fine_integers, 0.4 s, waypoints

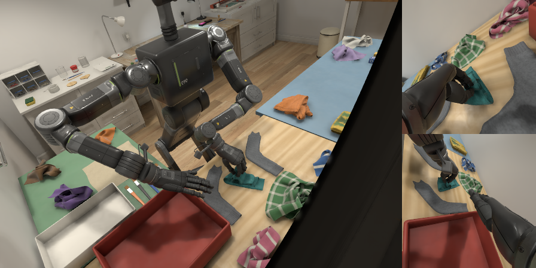R 370 -360 959, 4 4 -100, 64 77 6, 28, tips 56 104 74, 26 141 100, 4 153 102, -17 145 97, -40 123 85. L 392 -114 848, 10 4 -99, -95 -29 -11, 2, tips 16 -40 123, 20 -57 125, 4 -57 125, -13 -54 122, -28 -56 109. Base. Camera 843 -561 1619, -63 44 -64, 68 72 -17
37049,-35999,95883,10604,29287,770,2820,5592,10387,7441,2614,14091,10027,448,15324,10198,-1742,14452,9724,-3994,12309,8478,39176,-11398,84792,-24542,18151,-906,210,1560,-4029,12291,2038,-5730,12500,396,-5748,12458,-1259,-5368,12206,-2786,-5561,10904,0,0,0

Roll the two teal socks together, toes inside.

37063,-36005,95836,10607,29292,767,2834,5661,10350,7428,2647,14385,9602,442,15334,10188,-1739,14452,9722,-3991,12308,8480,39275,-11320,85772,-26526,19190,1652,0,1671,-4958,11977,2024,-5000,12289,399,-5463,12361,-1259,-5277,12205,-2788,-5418,10903,20,-14,0
